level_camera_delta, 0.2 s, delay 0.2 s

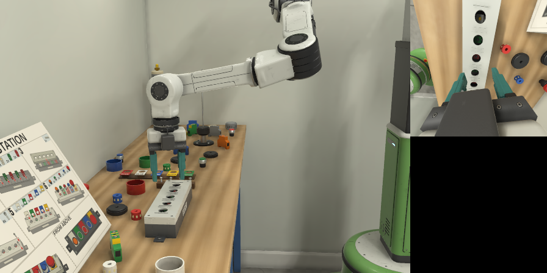R -105 359 1075, 0 100 -1, -98 -1 -17, 59. Base. Camera 459, -1 23 97, 100 3 0

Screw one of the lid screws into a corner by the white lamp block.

R486488572501416500460 B500500500
